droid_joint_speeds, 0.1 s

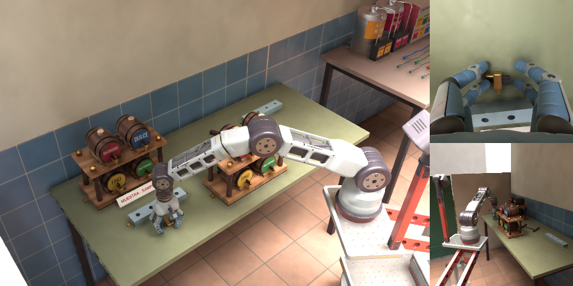R joints 0 61 60 0 58 -27, 1030 2 21, 0 0 -100, 89 46 0, 43, tips 19 -29 146, 18 29 147, -18 29 147, -18 -29 146. Torso joints 366. Base. Camera 925 1134 1329, -5 -78 -63, -100 6 0

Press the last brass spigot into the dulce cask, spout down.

[0.00, 0.02, 0.03, 0.00, -0.04, 0.00, 0.66, 0.000, 0.000, 0.000, 0.000, 0.000, 0.000, 0.000, 0.000, 0.000, 0.000, 0.000, 0.000, 0.000, 0.000, 0.000, 0.00]
